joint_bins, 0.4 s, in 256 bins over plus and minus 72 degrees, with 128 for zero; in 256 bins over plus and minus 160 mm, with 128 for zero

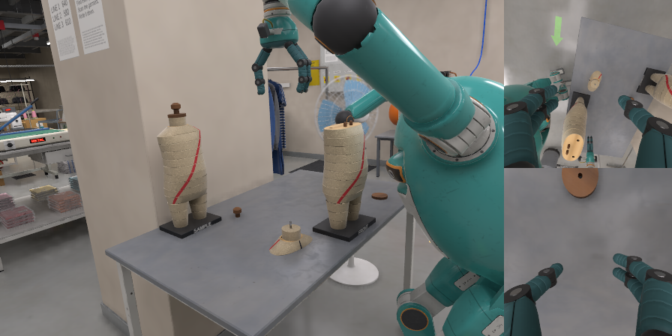R joints 113 118 -107 136 87 -65 -38, 327 -393 797, 0 0 -100, 18 98 0, 73, tips 0 -46 145, 12 44 146, -12 45 147. L joints 154 74 -81 92 -53 115 45, 433 203 1183, 0 0 -100, 97 -25 0, 89, tips 0 54 146, 12 -52 147, -12 -53 147. Torso joints 379. Base. Camera 246 982 1195, 32 -92 -24, -95 -31 -7

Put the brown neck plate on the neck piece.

128 126 128 126 129 128 128 149 128 128 128 128 128 128 128 128 128 127 127 127 126 127 128 127 182 128 128 128 128 128 128 128 128 128 128 60 137 128
